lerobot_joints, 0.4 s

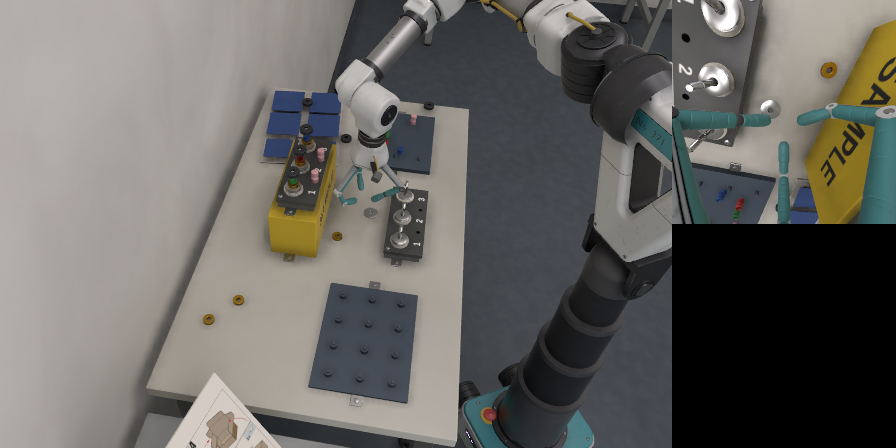R joints 71 93 -100 112 -106 62 -114, 317 -460 32, 3 -5 -100, 74 -67 6, 39, tips 0 -26 168, 23 13 168, -23 13 168. Torso joints 480. Base. Camera 743 461 1063, -25 -63 -74, -94 35 2
{"j1.pos": 71.0, "j2.pos": 92.7, "j3.pos": -100.3, "j4.pos": 112.4, "j5.pos": -105.7, "j6.pos": 62.1, "j7.pos": -113.8, "grip.pos": 23, "thumb_x.pos": 0.0, "thumb_y.pos": -25.9, "thumb_z.pos": 167.6, "index_x.pos": 22.7, "index_y.pos": 12.9, "index_z.pos": 167.6, "middle_x.pos": -22.8, "middle_y.pos": 13.0, "middle_z.pos": 167.7, "t1.pos": 479.7, "forward.pos": 0.0, "left.pos": 0.0, "turn_left.pos": 0.0}

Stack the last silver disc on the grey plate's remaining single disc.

{"j1.pos": 68.2, "j2.pos": 93.2, "j3.pos": -100.2, "j4.pos": 111.9, "j5.pos": -103.0, "j6.pos": 59.9, "j7.pos": -75.2, "grip.pos": 22, "thumb_x.pos": 0.0, "thumb_y.pos": -25.9, "thumb_z.pos": 167.7, "index_x.pos": 22.6, "index_y.pos": 12.8, "index_z.pos": 167.7, "middle_x.pos": -22.8, "middle_y.pos": 12.9, "middle_z.pos": 167.8, "t1.pos": 479.7, "forward.pos": 0.0, "left.pos": 0.0, "turn_left.pos": 0.0}
